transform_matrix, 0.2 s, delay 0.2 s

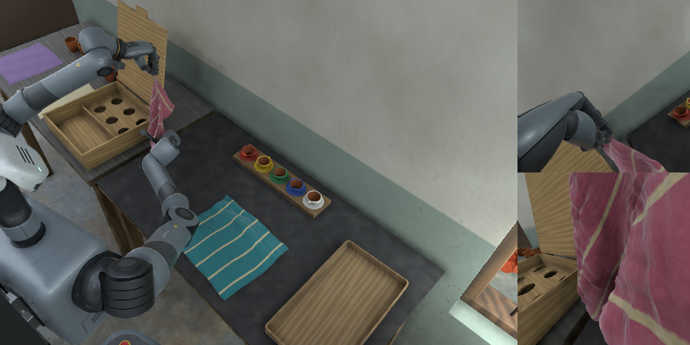R 676 266 848, 1 72 -70, 100 -2 0, 0, tips 7 47 120, 23 37 119, 6 57 129, -13 48 121. L 699 235 1163, 29 -7 -95, -92 24 -30, 0, tips 14 -40 124, 23 -47 124, 6 -48 125, -13 -47 121. Base. Camera -137 -661 1945, 59 35 -73, 52 -86 0
right matrix: 0.010 1.000 0.011 0.676 0.698 -0.015 0.716 0.266 0.716 0.001 -0.698 0.848; gripper: 0.000; thumb: 0.007 0.047 0.120; index: 0.023 0.037 0.119; middle: 0.006 0.057 0.129; ring: -0.013 0.048 0.121
left matrix: -0.247 -0.924 0.292 0.699 -0.969 0.237 -0.071 0.235 -0.003 -0.300 -0.954 1.163; gripper: 0.000; thumb: 0.014 -0.040 0.124; index: 0.023 -0.047 0.124; middle: 0.006 -0.048 0.125; ring: -0.013 -0.047 0.121
base: 0.000 0.000 0.000

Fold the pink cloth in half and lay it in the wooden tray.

right matrix: 0.012 1.000 0.011 0.675 0.696 -0.016 0.718 0.267 0.718 -0.001 -0.696 0.847; thumb: 0.022 0.079 0.101; index: 0.022 0.025 0.112; middle: 0.006 0.034 0.116; ring: -0.013 0.048 0.120
left matrix: -0.247 -0.924 0.291 0.699 -0.969 0.236 -0.072 0.235 -0.002 -0.299 -0.954 1.158; thumb: 0.020 -0.064 0.114; index: 0.023 -0.036 0.119; middle: 0.006 -0.040 0.121
